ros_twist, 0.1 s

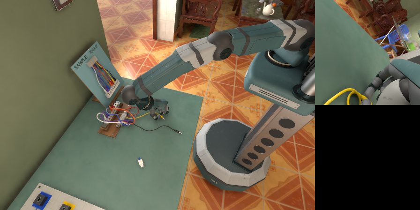R 383 430 -2, -27 5 -96, -30 -95 3, 0, tips 17 35 105, 19 54 108, 7 43 64. Base. Camera 116 841 704, 36 -51 -78, -81 -59 1

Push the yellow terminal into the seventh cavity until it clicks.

twist: {linear: {x: 0.009, y: 0.000, z: 0.014}, angular: {x: 0.00, y: 0.00, z: 0.00}}
gripper: {position: 0.000}
thumb: {thumb_x: 0.000, thumb_y: 0.022, thumb_z: -0.002}
index: {index_x: 0.001, index_y: -0.014, index_z: -0.011}
middle: {middle_x: 0.000, middle_y: 0.010, middle_z: -0.006}
cmd_vel: {linear: {x: 0.000, y: 0.000}, angular: {z: 0.00}}
